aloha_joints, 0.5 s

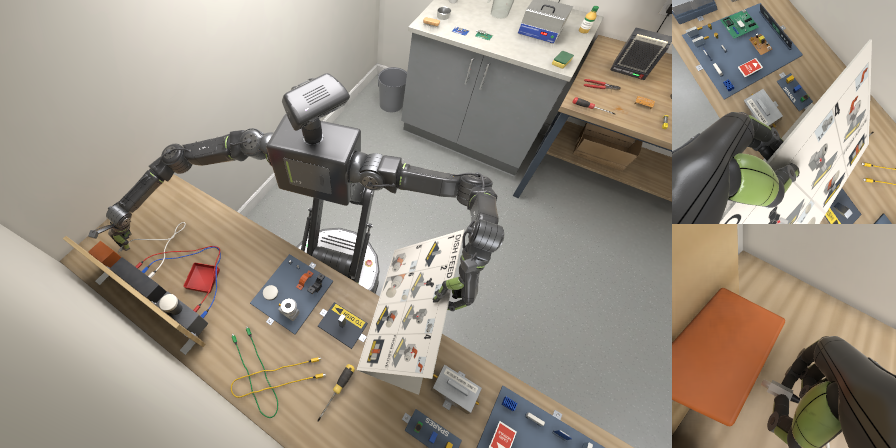R joints 57 71 -69 51 66 -61 97, 452 -707 59, 32 18 -93, -23 -94 -27, 0, tips 19 35 105, 19 56 107, 7 45 62, -10 43 56, -22 42 51. L joints 4 96 27 86 -79 93 -105, 414 502 404, 22 -66 -72, -49 -71 50, 0, tips 22 -46 121, 23 -59 124, 6 -52 122, -10 -43 56, -22 -42 51. Torso joints 439. Base. Camera 823 411 1364, -48 -22 -85, -33 94 -5
[0.068, 1.667, 0.471, 1.508, -1.387, 1.617, -1.830, 0.00, 0.022, -0.046, 0.121, 0.023, -0.059, 0.124, 0.006, -0.052, 0.122, -0.010, -0.043, 0.056, -0.022, -0.042, 0.051, 0.997, 1.246, -1.207, 0.884, 1.153, -1.064, 1.695, 0.00, 0.019, 0.035, 0.105, 0.019, 0.056, 0.107, 0.007, 0.045, 0.062, -0.010, 0.043, 0.056, -0.022, 0.042, 0.051, 0.439, 0.000, 0.000, 0.000]

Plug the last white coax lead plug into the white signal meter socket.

[0.067, 1.668, 0.472, 1.504, -1.382, 1.617, -1.831, 0.00, 0.018, -0.086, 0.087, 0.019, -0.033, 0.110, 0.004, -0.034, 0.110, -0.010, -0.044, 0.056, -0.021, -0.041, 0.052, 1.002, 1.228, -1.204, 0.858, 1.145, -1.064, 1.695, 0.00, 0.021, 0.049, 0.098, 0.022, 0.040, 0.097, 0.007, 0.045, 0.063, -0.010, 0.043, 0.055, -0.022, 0.043, 0.050, 0.439, 0.000, 0.000, 0.000]
